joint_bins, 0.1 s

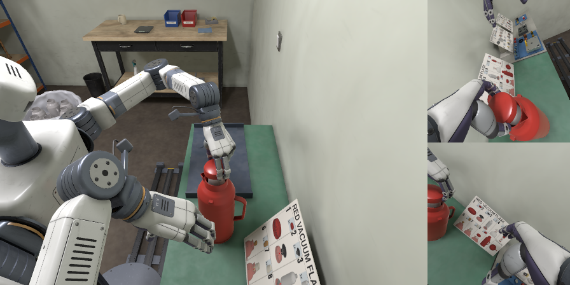R joints 112 53 -69 132 -91 102 -103, 406 -171 1252, 0 0 -100, 100 0 0, 96, tips 15 -12 123, 21 106 124, 4 106 125, -13 107 122, -28 104 102. L joints 102 49 -86 110 106 -63 -7, 495 100 1159, 0 1 -100, -38 93 1, 65, tips 15 -9 125, 24 -89 125, 6 -89 125, -10 -43 56, -22 -42 51. Torso joints 749. Base. Camera 469 -429 1716, 3 76 -65, 100 -5 -2

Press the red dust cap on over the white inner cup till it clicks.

128 128 128 128 128 128 128 255 128 128 128 128 128 128 128 128 128 128 128 128 128 128 128 128 128 128 128 128 128 128 135 128 128 128 128 128 128 128 128 128 128 128 128 128 128 128 128 128 128 128
